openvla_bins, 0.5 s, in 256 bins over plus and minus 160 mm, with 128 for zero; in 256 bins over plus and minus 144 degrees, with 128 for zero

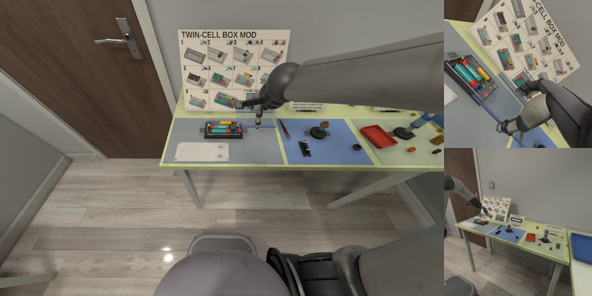R 109 -103 480, 0 57 82, 1 -82 57, 65, tips 13 0 105, 20 78 105, 5 78 105, -8 36 47. Base. Camera 457, 0 -58 -82

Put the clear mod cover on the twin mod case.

128 128 128 128 128 128 161 128 128 128 128 128 128 128 128 128 128 128 128 116 163 128
